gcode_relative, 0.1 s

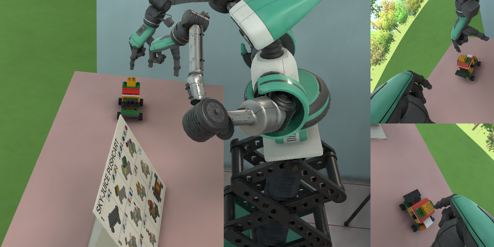R 513 -186 208, -23 -13 -96, 83 49 -26, 70, tips 15 -11 123, 15 105 124, 7 43 74, -10 41 66, -22 40 59. L 435 61 325, -1 0 -100, -90 43 1, 53, tips 15 0 125, 15 -93 126, 6 -44 74, -10 -40 66, -22 -39 59. Base. Camera 349 1708 1251, 0 -82 -57, -100 -6 8

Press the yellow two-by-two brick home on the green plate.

T1 G91 G1 X-8.0 Y-8.2 Z15.0 A0.0 B0.0 C0.0 S70.2
T2 G91 G1 X0.0 Y0.0 Z0.0 A0.0 B0.0 C0.0 S53.6
